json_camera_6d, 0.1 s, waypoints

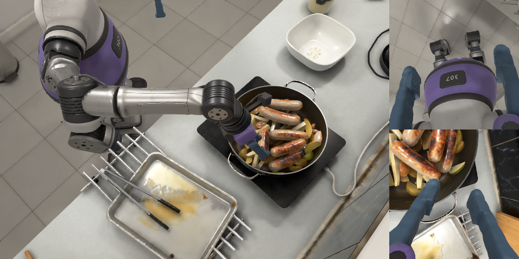R 163 41 879, 54 49 69, 23 70 -67, 40. L -109 -409 1096, 7 46 89, 5 89 -46, 100. Camera 1030, -7 -46 -89
{"right": {"position": [0.163, 0.041, 0.879], "rotation": [0.813, -0.518, -0.267, 0.228, 0.705, -0.672], "gripper": 0.040}, "left": {"position": [-0.109, -0.409, 1.096], "rotation": [0.997, -0.075, -0.035, 0.050, 0.885, -0.462], "gripper": 0.100}}

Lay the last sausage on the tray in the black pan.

{"right": {"position": [0.141, 0.051, 0.870], "rotation": [0.818, -0.513, -0.260, 0.231, 0.707, -0.668], "gripper": 0.040}, "left": {"position": [-0.109, -0.409, 1.096], "rotation": [0.997, -0.075, -0.036, 0.050, 0.886, -0.462], "gripper": 0.100}}
